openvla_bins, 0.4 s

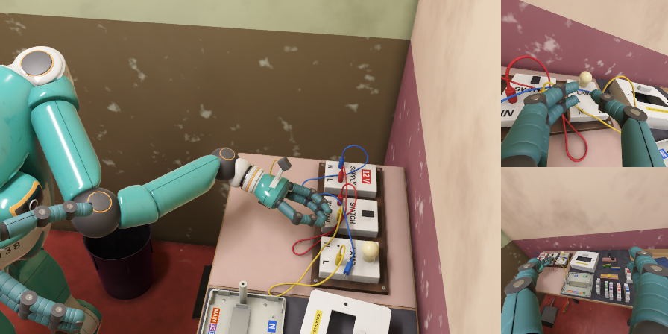R -209 113 680, 93 15 34, 10 79 -60, 126, tips 0 -75 146, 12 74 147, -12 74 147. L 147 104 1201, 87 47 -14, -36 43 -83, 17, tips 0 18 146, 12 -16 147, -12 -17 147. Base. Camera 998, 0 -73 -68

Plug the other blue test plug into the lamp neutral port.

128 128 128 128 128 128 255 128 128 128 128 128 128 128 128 128 132 119 122 101 83 151 36 128 128 128 128 128 128 128 128 128 128 128 128
